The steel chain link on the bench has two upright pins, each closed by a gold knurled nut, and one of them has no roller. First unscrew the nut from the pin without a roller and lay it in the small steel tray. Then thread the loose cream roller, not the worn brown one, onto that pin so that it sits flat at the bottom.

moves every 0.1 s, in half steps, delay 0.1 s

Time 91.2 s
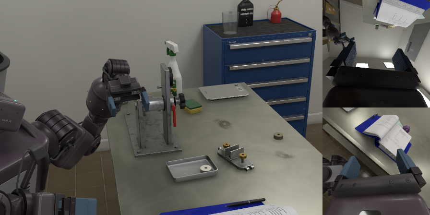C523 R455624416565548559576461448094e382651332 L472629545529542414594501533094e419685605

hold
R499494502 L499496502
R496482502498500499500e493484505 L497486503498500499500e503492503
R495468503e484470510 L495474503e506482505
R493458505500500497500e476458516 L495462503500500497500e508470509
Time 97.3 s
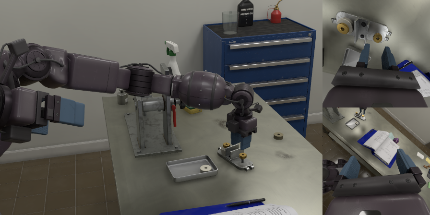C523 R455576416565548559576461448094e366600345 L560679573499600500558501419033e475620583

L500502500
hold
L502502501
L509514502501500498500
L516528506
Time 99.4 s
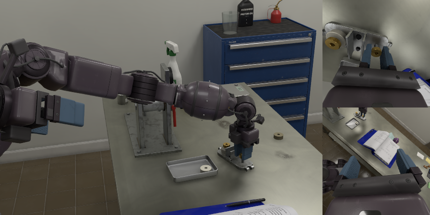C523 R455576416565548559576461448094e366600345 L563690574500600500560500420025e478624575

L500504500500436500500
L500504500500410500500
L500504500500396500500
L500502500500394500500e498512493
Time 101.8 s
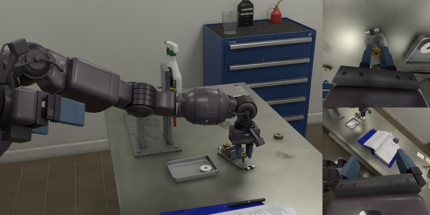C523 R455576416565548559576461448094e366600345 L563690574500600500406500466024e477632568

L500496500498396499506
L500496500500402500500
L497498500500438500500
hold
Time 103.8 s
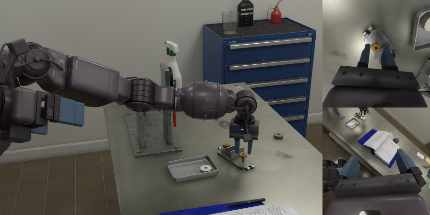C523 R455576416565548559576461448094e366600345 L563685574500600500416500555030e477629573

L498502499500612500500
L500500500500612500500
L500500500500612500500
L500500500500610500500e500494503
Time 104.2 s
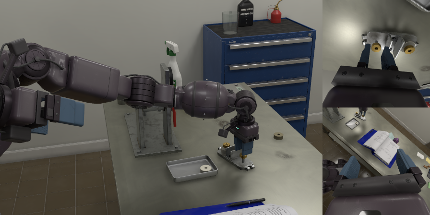C523 R455576416565548559576461448094e366600345 L563685574500600500474500597030e477627575

L500500500500610500500
L500500500500612500500
L500500500500612500500
L500500500500612500500
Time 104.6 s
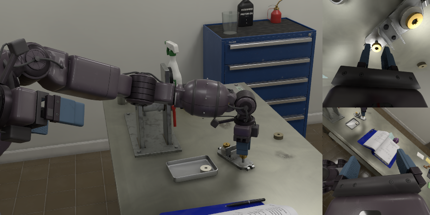C523 R455576416565548559576461448094e366600345 L563685574501600500553499585030e477625576

L500500500500612500500e500498503
L500500500500612500500
L498500499500612500500
L500498500500612500500
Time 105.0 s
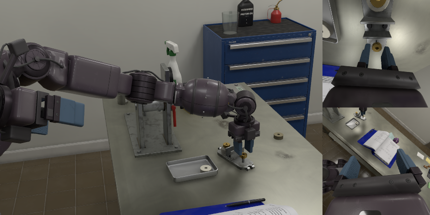C523 R455576416565548559576461448094e366600345 L563685574501600500598499518030e477624577

L500500500500610500500
L500500500500610500500
L500500500500612500500e500500500
L500500500500612500500
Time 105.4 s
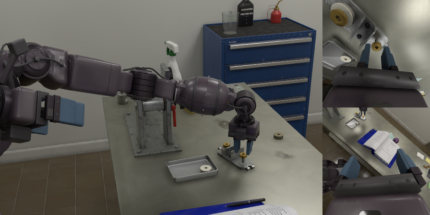C523 R455576416565548559576461448094e366600345 L563685574501600500573499432030e478622578

L498502499502604501500
L502500501500566500500
L500500500500524500500
hold
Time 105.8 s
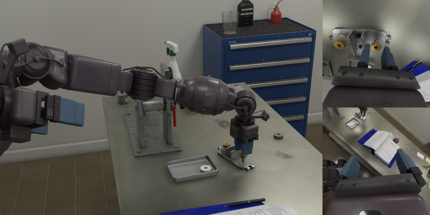C523 R455576416565548559576461448094e366600345 L563685574500600500541500409030e478621578

hold
L500510500500500500500
L500518500
L500520500
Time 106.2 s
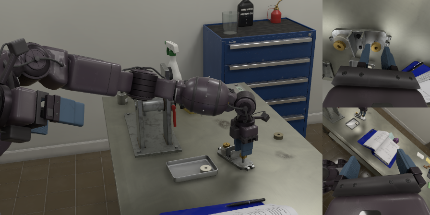C523 R455576416565548559576461448094e366600345 L563687574500600500541500409030e478622577

L500516503
L500510500
L500504500
hold
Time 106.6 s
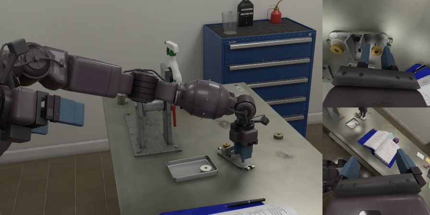C523 R455576416565548559576461448094e366600345 L563689574500600500541500409030e478623576

L500500500500500500486
hold
hold
hold
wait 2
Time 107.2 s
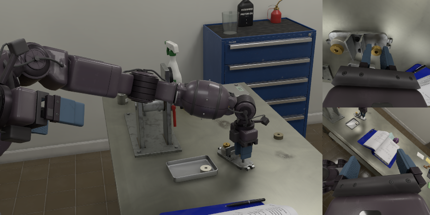C523 R455576416565548559576461448094e366600345 L563689574500600500541500409025e478623576

L500500500500492500500
L500500500500454500500
L500500500500412500500
L500500500500392500500
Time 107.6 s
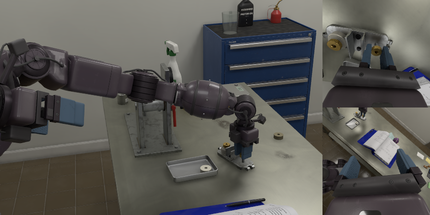C523 R455576416565548559576461448094e366600345 L563689574500600500575500434025e478623576

L500500500500390500500e500510494
L499500502500388500500
L499500502500388500500
L499500502500388500500
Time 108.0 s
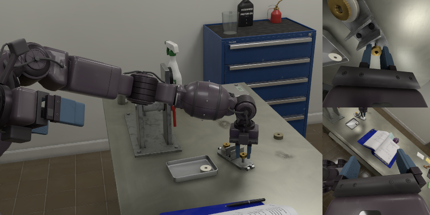C523 R455576416565548559576461448094e366600345 L563689574500600500600500501025e478624575

L499500502500388500500
L499500502500388500500e498510496
L499500502500388500500
L497498500500388500500
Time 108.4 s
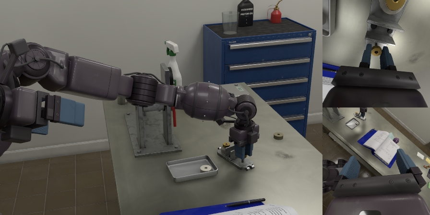C523 R455576416565548559576461448094e366600345 L563689574500600500567499574025e478626574

L497498500500388500500
L499498502500388500500
L499498502500388500500e498510493
L499498502500388500500
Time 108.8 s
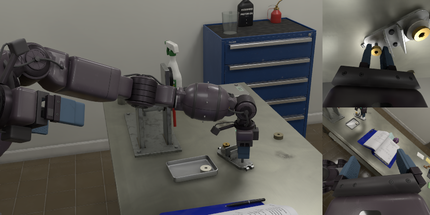C523 R455576416565548559576461448094e366600345 L563689574500600500490500600025e478627573

L498498499500388500500
L498498499500388500500
L498498499498388499500
L501498498498388499500e499512492
